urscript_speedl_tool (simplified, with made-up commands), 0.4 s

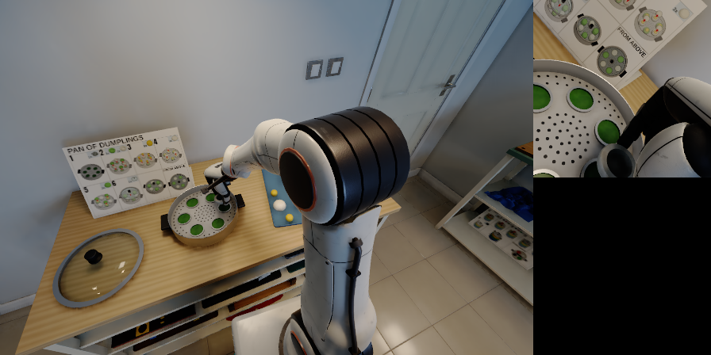R -181 642 549, 0 100 1, -65 -1 76, 26, tips 20 33 176, 21 100 178, 9 62 97, -14 59 86, -31 57 78. Base. Camera 748, 0 70 72, 100 0 0

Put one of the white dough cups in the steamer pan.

speedl(in_tool([-0.004, -0.002, 0.000, 0.00, 0.00, 0.00]), a=5)
rq_move(233)
set_thumb([0.000, 0.000, 0.000])
set_index([0.000, 0.000, 0.000])
set_middle([0.000, 0.000, 0.000])
set_ring([0.000, 0.000, 0.000])
set_little([0.000, 0.000, 0.000])
set_base([0.000, 0.000, 0.000])
